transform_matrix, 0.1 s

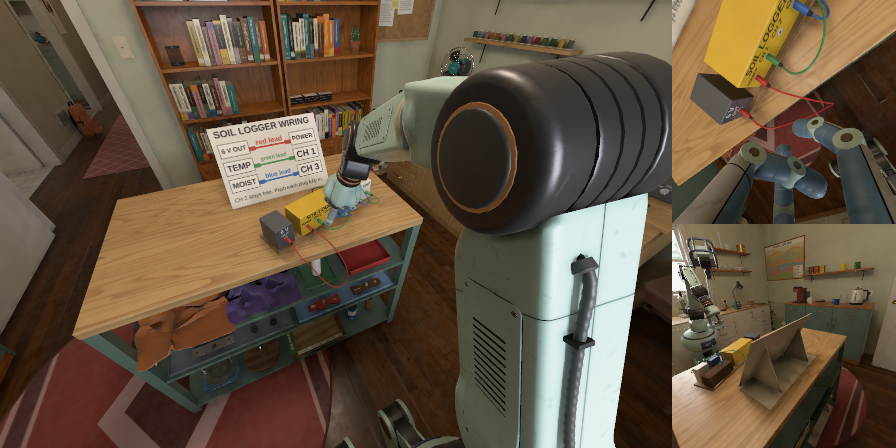R 523 -93 973, 36 10 -93, -90 -23 -38, 28, tips 0 28 102, 17 9 147, -17 9 146. Base. Camera 54 168 1413, 65 -38 -66, -51 -86 0
matrix: 0.255 -0.896 0.363 0.523 -0.967 -0.233 0.103 -0.093 -0.007 -0.377 -0.926 0.973; gripper: 0.028; thumb: 0.000 0.028 0.102; index: 0.017 0.009 0.147; middle: -0.017 0.009 0.146
base: 0.000 0.000 0.000

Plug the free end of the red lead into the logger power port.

matrix: 0.255 -0.897 0.362 0.524 -0.967 -0.234 0.102 -0.093 -0.007 -0.376 -0.927 0.973; thumb: 0.000 0.022 0.112; middle: -0.017 0.009 0.147
